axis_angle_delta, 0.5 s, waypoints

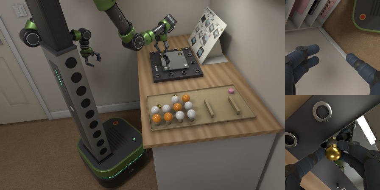R 558 -102 867, 0 0 -100, 35 -94 0, 20, tips 0 -20 145, 12 16 146, -12 18 147. L 164 220 842, 39 0 -92, -92 0 -39, 46, tips 0 32 145, 12 -31 147, -12 -30 147. Base. Camera -439 -1171 1594, 46 65 -61, 75 -65 -12

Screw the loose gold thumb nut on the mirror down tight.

right position: 0.1 0.0 0.0; rotation: 0.00 0.01 -1.00 44.8; gripper: 0.0; thumb: 0.0 3.0 -1.5; index: 0.0 -2.2 -1.1; middle: 0.0 -2.4 -1.1
left position: 0.0 0.0 0.0; gripper: 4.6; thumb: 0.0 0.1 0.0; index: 0.0 0.0 0.0; middle: 0.0 0.0 0.0
base: 0.0 0.0 0.0
